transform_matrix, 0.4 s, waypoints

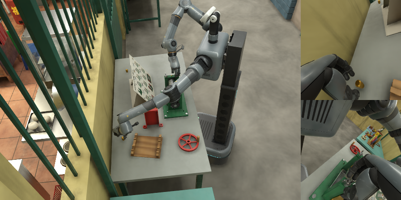R 274 123 215, 1 1 -100, -52 85 0, 26, tips 17 27 123, 25 67 124, 6 72 124, -13 42 58. L 479 684 59, 1 1 -100, -93 36 -1, 34, tips 17 -21 123, 26 -72 125, 6 -72 125, -13 -40 66. Base. Camera -245 1540 1547, 33 -60 -73, -92 -39 -9
right matrix: -0.852 -0.524 0.011 0.274 -0.524 0.852 0.008 0.123 -0.014 0.001 -1.000 0.215; gripper: 0.026; thumb: 0.017 0.027 0.123; index: 0.025 0.067 0.124; middle: 0.006 0.072 0.124; ring: -0.013 0.042 0.058
left matrix: -0.358 -0.934 0.008 0.479 -0.934 0.358 0.005 0.684 -0.008 -0.006 -1.000 0.059; gripper: 0.034; thumb: 0.017 -0.021 0.123; index: 0.026 -0.072 0.125; middle: 0.006 -0.072 0.125; ring: -0.013 -0.040 0.066
base: 0.000 0.000 0.000

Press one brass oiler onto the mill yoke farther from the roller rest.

right matrix: -0.794 -0.608 0.009 0.273 -0.608 0.794 0.001 0.122 -0.007 -0.004 -1.000 0.239; gripper: 0.034; thumb: 0.016 0.022 0.123; index: 0.025 0.072 0.125; ring: -0.013 0.040 0.067
left matrix: -0.358 -0.934 0.008 0.478 -0.934 0.358 0.005 0.684 -0.008 -0.006 -1.000 0.059; middle: 0.006 -0.073 0.124; ring: -0.013 -0.040 0.067
